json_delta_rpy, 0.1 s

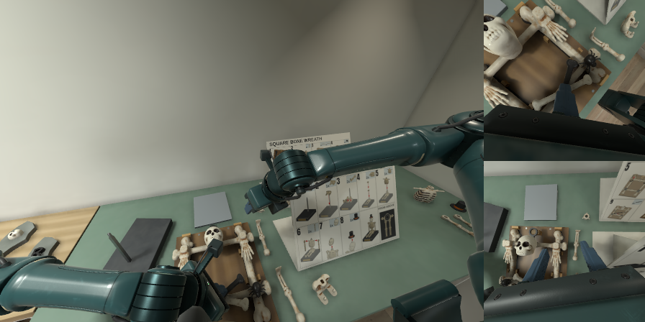R 411 -147 212, 45 10 -89, 25 -97 1, 61. L 276 -11 92, 21 -39 -90, -88 -47 0, 0. Base. Camera 115 -22 570, 81 -21 -55, -25 -97 0

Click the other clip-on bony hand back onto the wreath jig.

{"right": {"position": {"x": 0.0, "y": -0.1, "z": 19.5}}, "left": {"position": {"x": -0.1, "y": 0.2, "z": 10.9}, "rotation": {"roll": 0.0, "pitch": 0.1, "yaw": 0.0}, "grip": 0.14}}
